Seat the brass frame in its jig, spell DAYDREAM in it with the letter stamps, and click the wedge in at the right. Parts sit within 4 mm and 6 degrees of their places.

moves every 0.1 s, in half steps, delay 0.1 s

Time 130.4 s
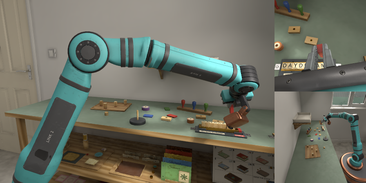C511 R614559445525565572597486479013

R498578470507514516500
R486556492
hold
R494510497
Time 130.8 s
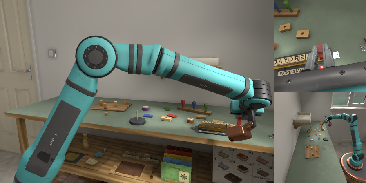C511 R618570438525563573595499468013

hold
hold
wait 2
R494500500
R493502501
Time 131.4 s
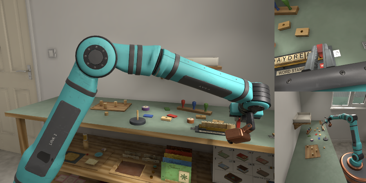C511 R617572438525563573595500468013

R493506501
R496508501
R497510500
R497512500
